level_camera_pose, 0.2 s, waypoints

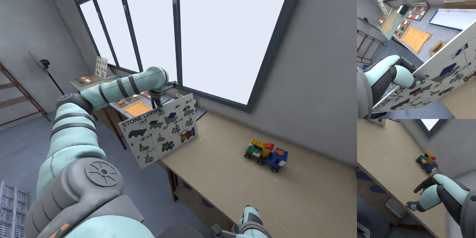R 174 496 84, 0 100 0, 64 0 77, 18, tips 13 18 105, 13 61 106, 5 36 62. L -115 351 499, 15 97 -18, 64 -24 -73, 0, tips 14 -31 104, 21 -40 105, 3 -42 105. Base. Head 40 35. Camera 622, -3 63 78, 100 5 0
R544624271500600500564500577018t500500500i500500500m500500500 L471588375515597482564476427000t500500500i500500500m500500500 B500500500 E500500

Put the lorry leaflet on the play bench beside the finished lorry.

R543624271 L474583372t502480491i495512494m501505497 B500500501
